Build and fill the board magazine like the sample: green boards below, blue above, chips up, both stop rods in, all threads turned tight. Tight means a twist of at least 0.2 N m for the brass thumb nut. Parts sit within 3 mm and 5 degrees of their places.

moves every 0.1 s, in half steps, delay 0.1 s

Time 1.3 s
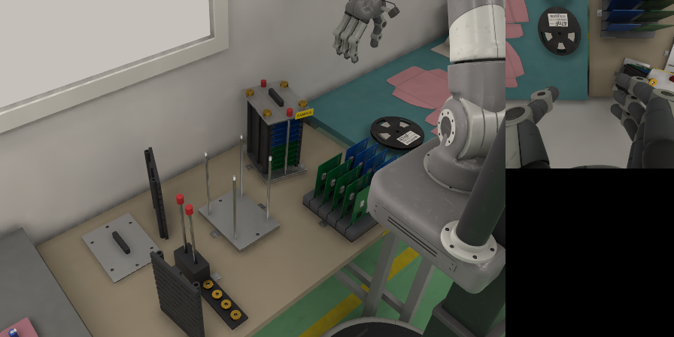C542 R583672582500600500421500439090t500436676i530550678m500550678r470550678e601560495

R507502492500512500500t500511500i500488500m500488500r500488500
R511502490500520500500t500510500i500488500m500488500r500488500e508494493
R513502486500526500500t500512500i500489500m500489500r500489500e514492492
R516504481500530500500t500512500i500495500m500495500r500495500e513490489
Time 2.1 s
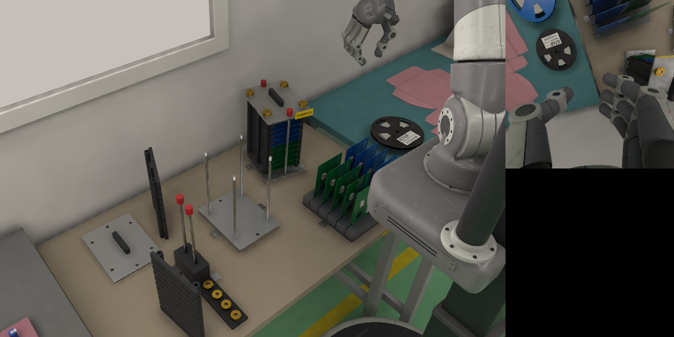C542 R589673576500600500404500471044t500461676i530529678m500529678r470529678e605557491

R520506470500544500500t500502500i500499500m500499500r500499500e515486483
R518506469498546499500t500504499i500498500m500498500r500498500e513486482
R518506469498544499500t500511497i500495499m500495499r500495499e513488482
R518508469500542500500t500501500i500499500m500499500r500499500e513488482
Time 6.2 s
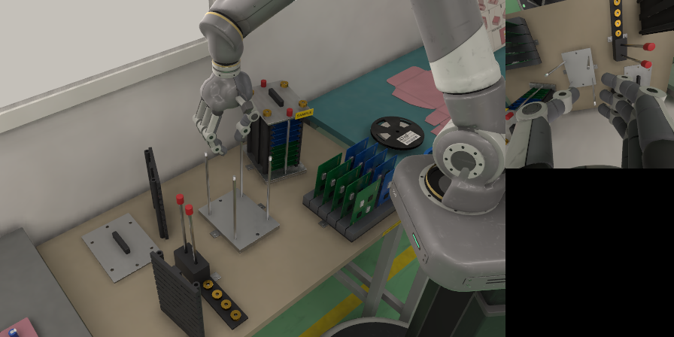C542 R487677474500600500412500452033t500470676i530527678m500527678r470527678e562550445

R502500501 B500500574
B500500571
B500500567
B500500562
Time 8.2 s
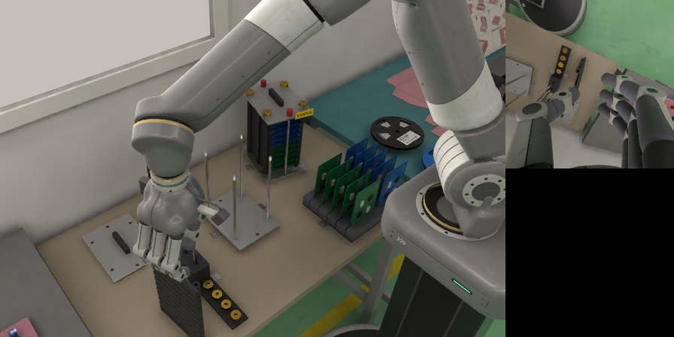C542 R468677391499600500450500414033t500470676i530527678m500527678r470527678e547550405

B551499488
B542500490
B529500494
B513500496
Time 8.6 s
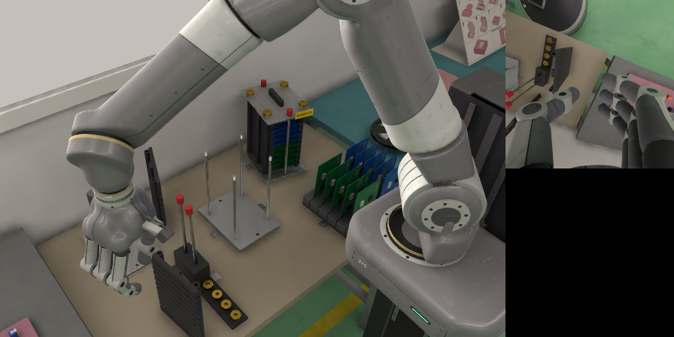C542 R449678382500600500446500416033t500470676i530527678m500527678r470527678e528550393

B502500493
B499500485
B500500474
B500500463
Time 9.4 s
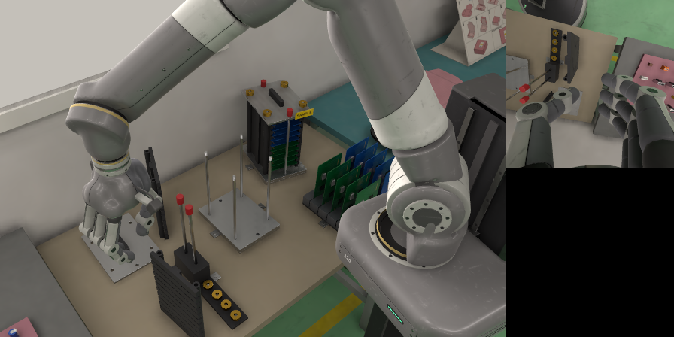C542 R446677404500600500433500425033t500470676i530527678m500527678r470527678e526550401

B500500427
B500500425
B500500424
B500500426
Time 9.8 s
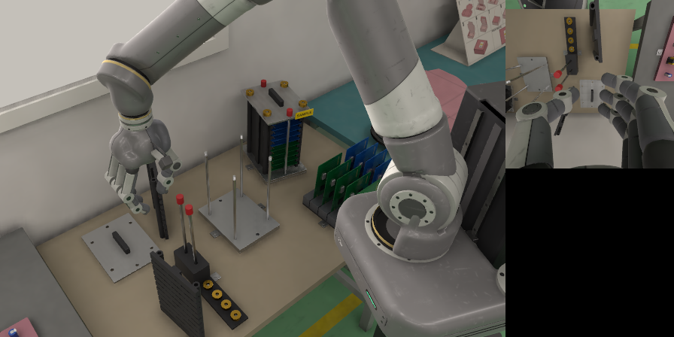C542 R451678435500600500418500442033t500470676i530527678m500527678r470527678e529550415

B500500429
B500500434
B500500441
B500500450
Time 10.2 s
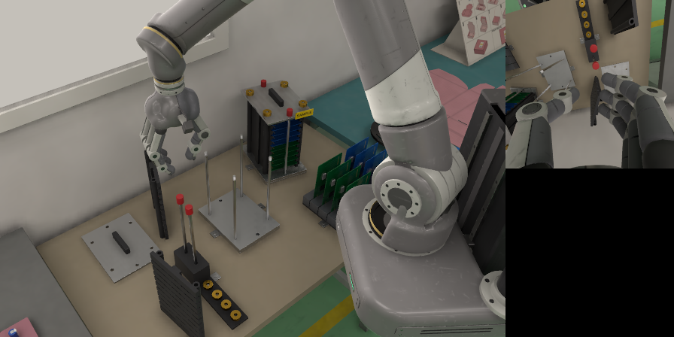C542 R463678464500600500408500461033t500470676i530527678m500527678r470527678e534550427

R499498497 B500500460
B500500470
B500500481
R498500499
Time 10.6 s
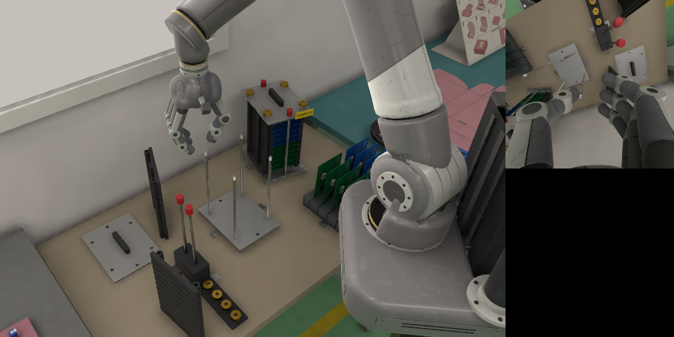C542 R473677479500600500404500474033t500470676i530527678m500527678r470527678e539550433

R497500498
hold
hold
hold
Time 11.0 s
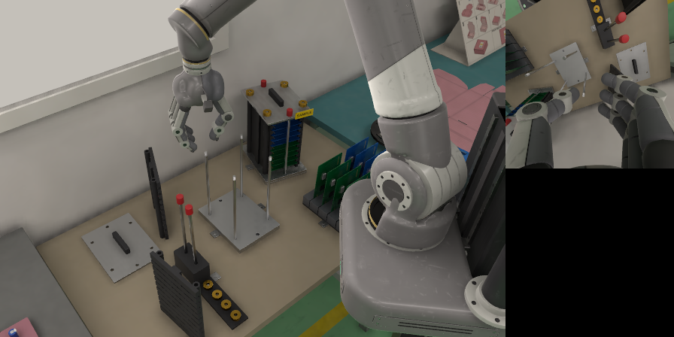C542 R473677480500600500403500475033t500470676i530527678m500527678r470527678e539550434

R488510505
R472522509
R448540518500498500500
R426556528500496500500
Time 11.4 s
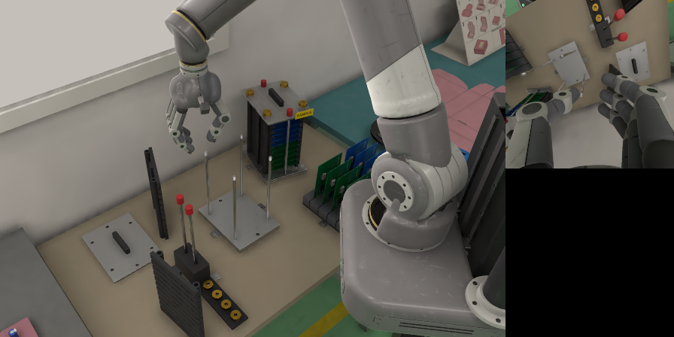C542 R471680481500600500403500475033t500470676i530527678m500527678r470527678e536552436

R411568534500496500500
R405572535502496501500
R411570534501496503500
R420562530501496503500
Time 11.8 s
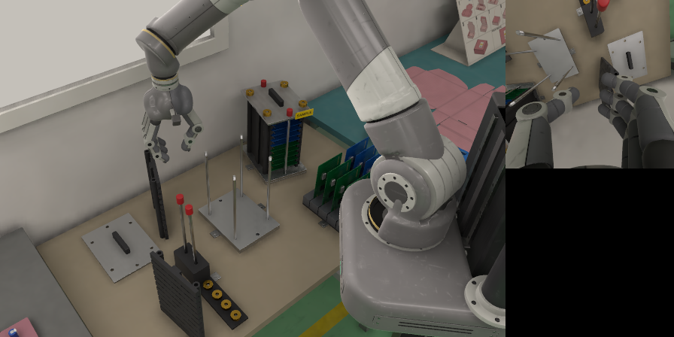C542 R452694488501600500404501472033t500470676i530527678m500527678r470527678e520567446

R442544524
R465526517
R484510507
hold
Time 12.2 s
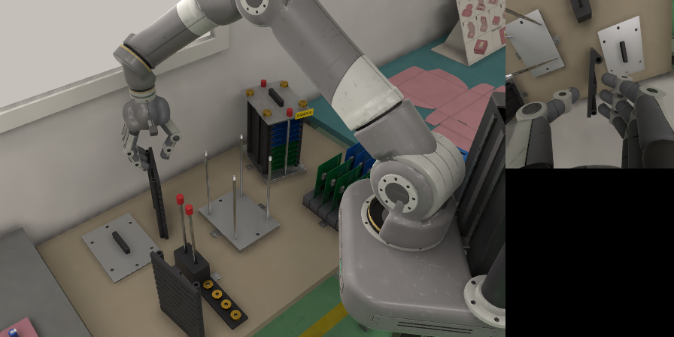C542 R439704493501600499404501470033t500470676i530527678m500527678r470527678e510581452

R500500500
hold
R500502500
R498510499
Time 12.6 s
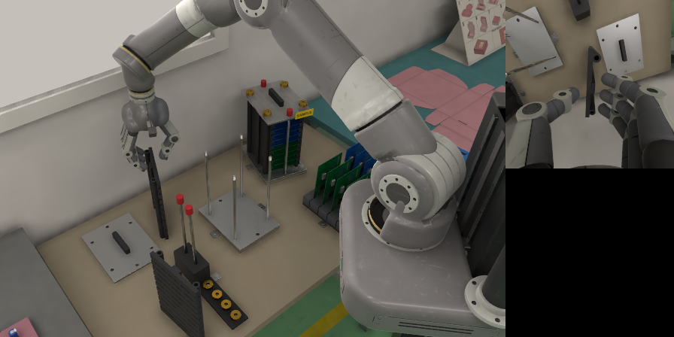C542 R438705493500600500404500470033t500470676i530527678m500527678r470527678e510581452

R498522499
R498540499
R500556500
R500562500
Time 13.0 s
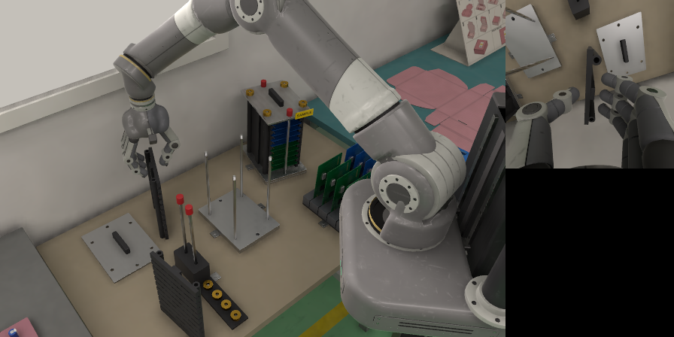C542 R438711493500600500405500470033t500470676i530527678m500527678r470527678e508584453

R500558500
R500542500
R500526500
R502510501
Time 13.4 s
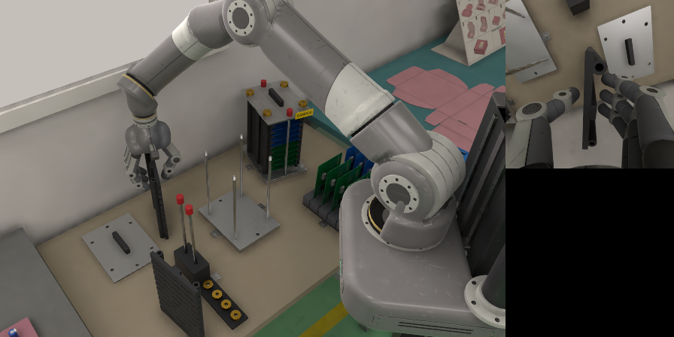C542 R438723493500600500405500470033t500470676i530527678m500527678r470527678e505591455

hold
R500500500
Rt500504500i500497500m500497500r500497500
Rt500505500i500496500m500496500r500496500
Ri500496500m500496500r500496500
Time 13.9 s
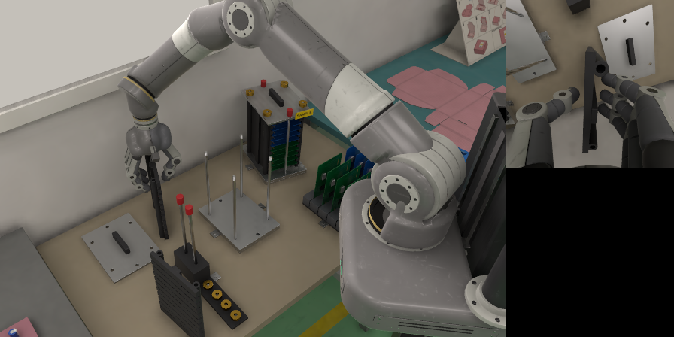C542 R438723493500600500404500470032t500471676i530527678m500527678r470527678e505592455

Rt500505500i500496500m500496500r500496500
Rt500505500i500496500m500496500r500496500
Rt500505500i500496500m500496500r500496500
Rt500505500i500496500m500496500r500496500
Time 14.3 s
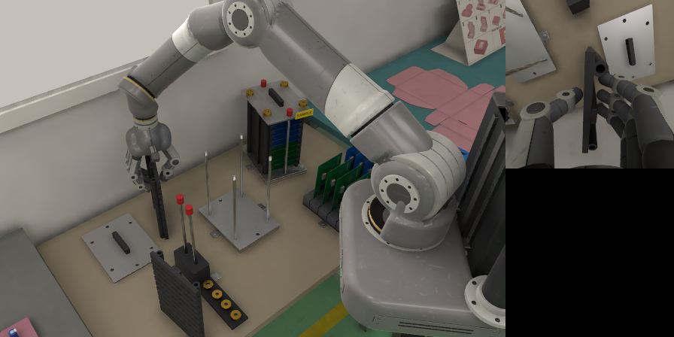C542 R438723493500600500404500470022t500477676i530522678m500522678r470522678e505592455

Rt500505500i500496500m500496500r500496500
Rt500505500i500496500m500496500r500496500
Rt500499500i500496500m500501500r500496500
Ri500496500m500501500r500496500
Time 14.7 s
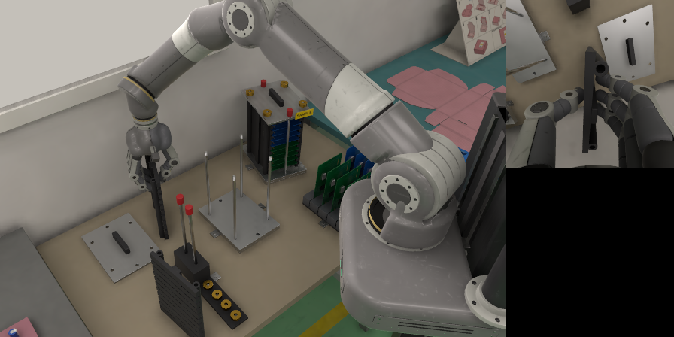C542 R438723493500600500404500470014t500481676i530517678m500519678r470517678e505592455

Ri500496501r500496501
Ri500496500r500496500
Ri500495500r500495500
Ri500494500r500494500
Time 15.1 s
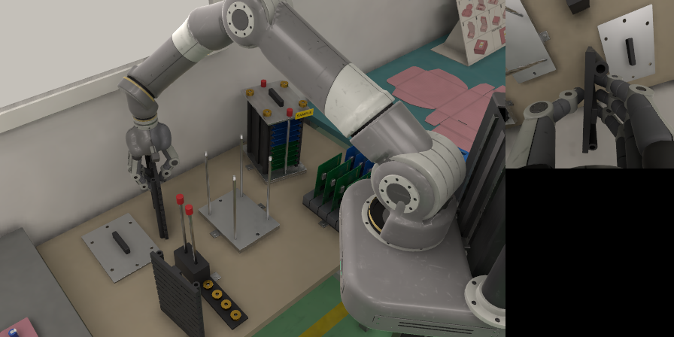C542 R438723493500600500405500470016t500480676i530513678m500519678r470513678e505592455

Rt500501500i500499500m500499500r500499500
Rt500509497i500497498m500495499r500497498
Rt500518493i500494496m500491497r500494496
Rt500523490i500490495m500489496r500490495
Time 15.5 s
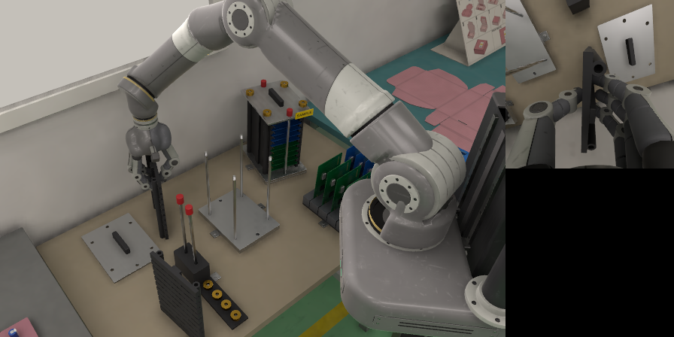C542 R438723493500600500405500470015t500480676i530510678m500518678r470510678e505592455

Rt500521490i500489495
Ri500488495m500488496r500488495
hold
hold
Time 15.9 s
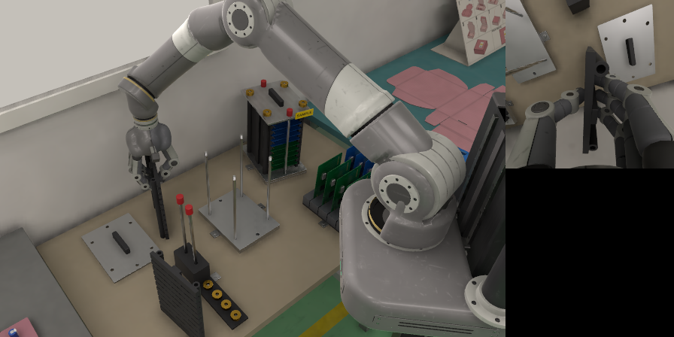C542 R438724493500600500404500470011t500483675i530510678m500517678r470510677e505592455

hold
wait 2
R502498501
hold
hold
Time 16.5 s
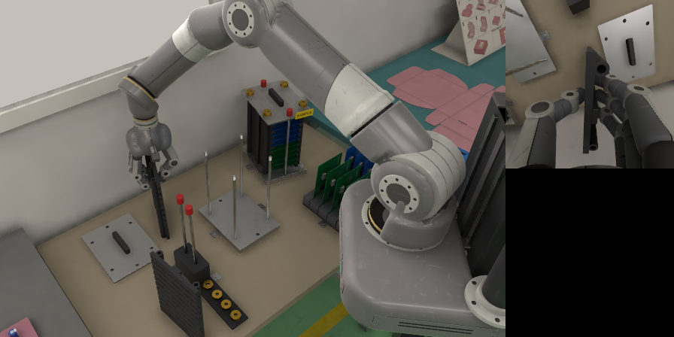C542 R438724493500600500405500470011t500483675i530510677m500517678r470510677e505592455

hold
R500496500
R500494500
R500488500500502500500
R500480500502504501500
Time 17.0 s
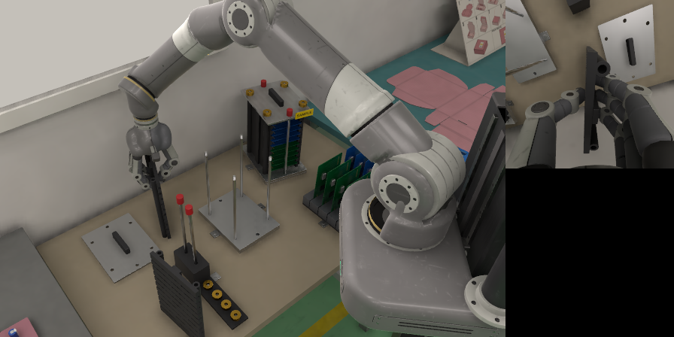C542 R438723493500600500404500470011t500483675i530510678m500517678r470510678e505592455

R500468500502510501500
R502454501500516500500
R506438501500526500500
R510424503500538500500
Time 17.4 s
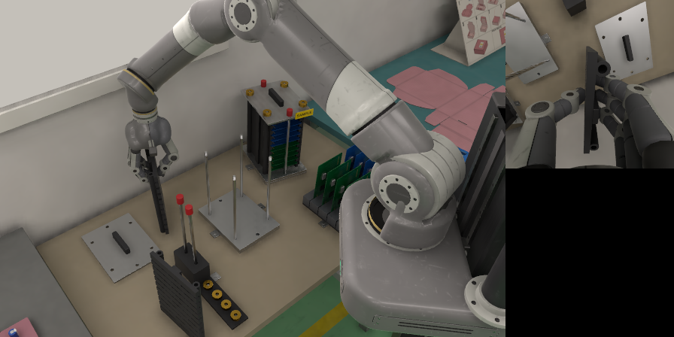C542 R438717494499600501403500478011t500483675i530510678m500517678r470510678e506588453

R515412506499550502500
R521404508499560502500
R528398512500568500500
R533398515498574499500
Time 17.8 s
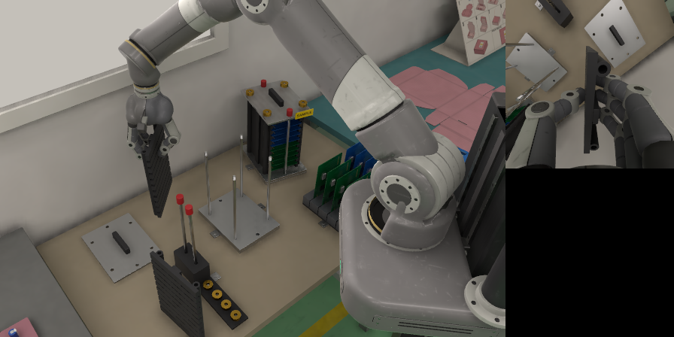C542 R442699495498600501401498515011t500483675i530510678m500517678r470510678e511576447

R541400517500578500500
R547404518500578500500
R556408519500578500500
R563414518500578500500
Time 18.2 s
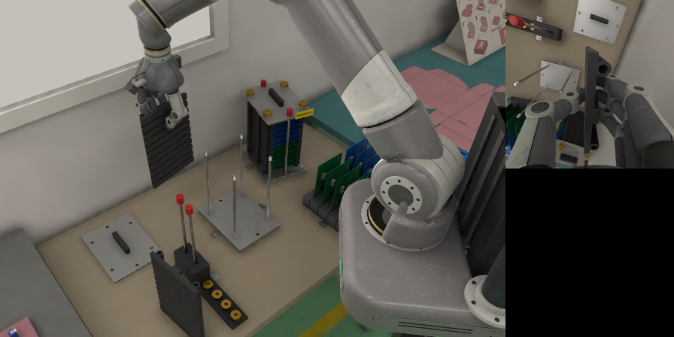C542 R450677499498600502426497567011t500483675i530510678m500517678r470510678e518564439

R572424519500578500500
R579434519500578500500
R588446516501578498500
R591460514501578498500
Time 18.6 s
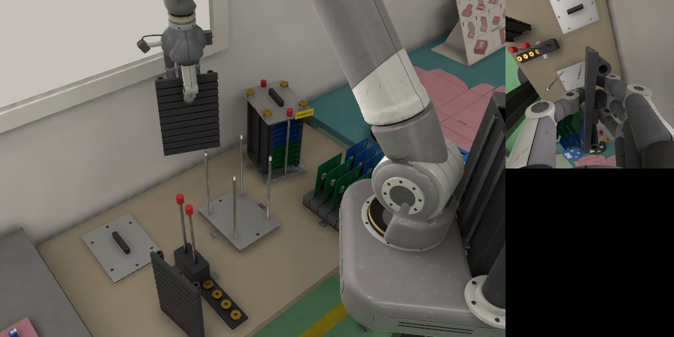C542 R466660503498600503478497597011t500483675i530510678m500517678r470510678e527554431

R594474509498578499500e542474480
R595486504498574499500
R591496502501568498500
R581504496501562498500t500519491m500487494
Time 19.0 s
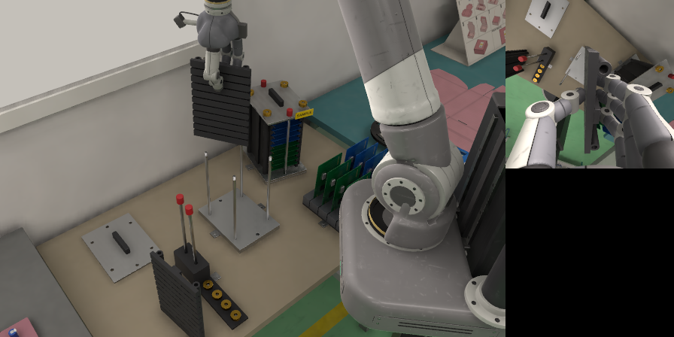C542 R487654505500600503536497593011t500483675i530510678m500517678r470510678e537548426

R564508493499552497500
R550510494499540497500
R534508497501528498500
R524504495501518498500
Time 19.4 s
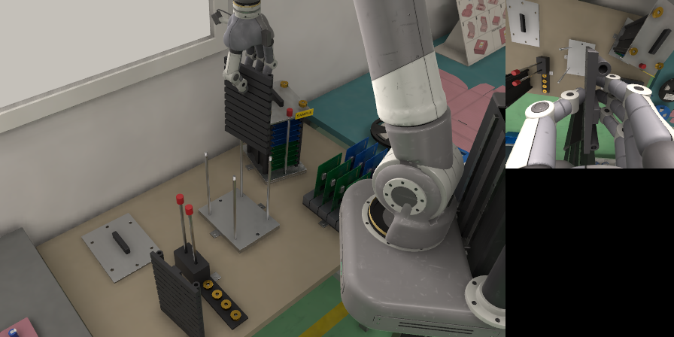C542 R502656504502600503570497571011t500483675i530510678m500517678r470510678e541545423

R514500496500510500500
R505500499500504500500
R502500501
hold
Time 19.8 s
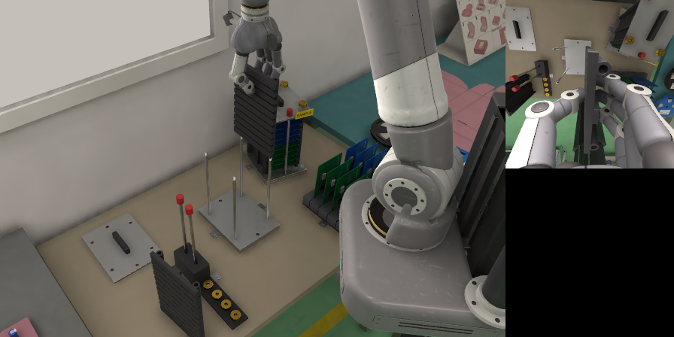C542 R505657503502600503577496564011t500483675i530510678m500517678r470510678e543545422

hold
hold
R498500499499500497500
R496504500
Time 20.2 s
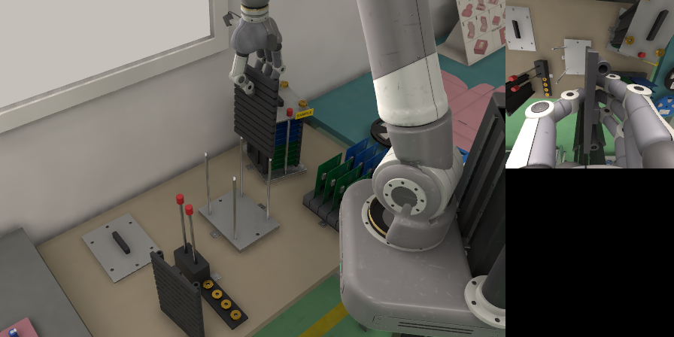C542 R505658503503600503576496564011t500483675i530510678m500517678r470510678e543545422

R496506500501500498500
R497504501
R500502500
hold
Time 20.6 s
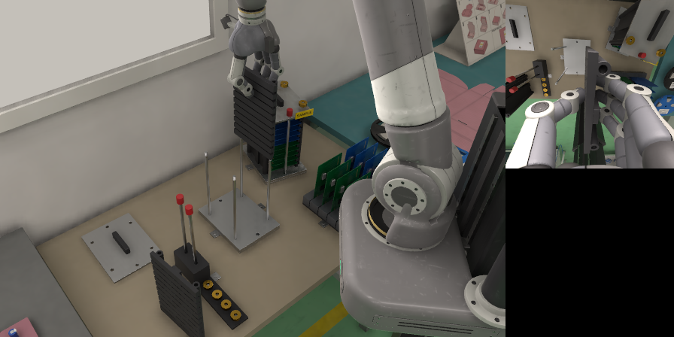C542 R504659504504600503576495564011t500483675i530510678m500517678r470510678e541546422

R499502497
R499502497
R500504500
R500504500
